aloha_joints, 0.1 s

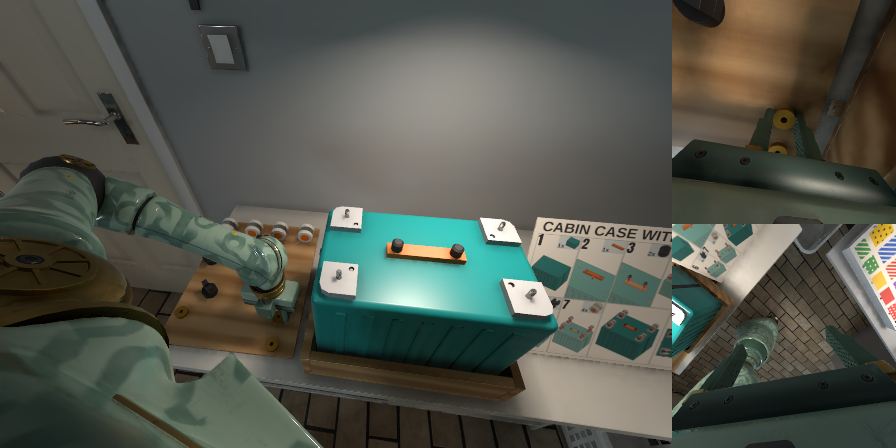R joints 117 -23 67 96 -2 159 28, 415 -390 500, 0 0 -100, 0 -100 0, 110. L joints 54 75 -92 124 72 -72 -73, 294 339 26, 0 0 -100, 46 -89 0, 28. Torso joints 306. Base. Head 38 45. Camera 143 50 624, 56 43 -71, 61 -79 0
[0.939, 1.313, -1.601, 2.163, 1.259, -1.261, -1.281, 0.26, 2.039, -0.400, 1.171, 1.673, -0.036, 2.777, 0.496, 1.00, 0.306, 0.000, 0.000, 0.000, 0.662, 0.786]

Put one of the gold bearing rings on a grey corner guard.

[0.985, 1.366, -1.572, 2.241, 1.342, -1.332, -1.253, 0.00, 2.039, -0.400, 1.171, 1.674, -0.035, 2.777, 0.496, 1.00, 0.306, 0.000, 0.000, 0.000, 0.662, 0.786]
